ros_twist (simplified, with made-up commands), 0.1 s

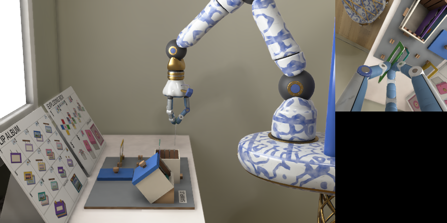R 469 -7 177, 1 -1 -100, 94 34 0, 0, tips 0 -9 146, 6 4 146, -6 4 146. Base. Camera -2 1423 528, 32 -92 -21, -94 -33 1

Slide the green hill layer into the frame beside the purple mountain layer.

twist: {linear: {x: -0.012, y: 0.193, z: 0.042}, angular: {x: -0.07, y: 0.00, z: 0.00}}
gripper: {position: 0.007}
thumb: {thumb_x: 0.000, thumb_y: 0.000, thumb_z: 0.000}
index: {index_x: 0.000, index_y: 0.000, index_z: 0.000}
middle: {middle_x: 0.000, middle_y: 0.000, middle_z: 0.000}
cmd_vel: {linear: {x: 0.000, y: 0.000}, angular: {z: 0.00}}
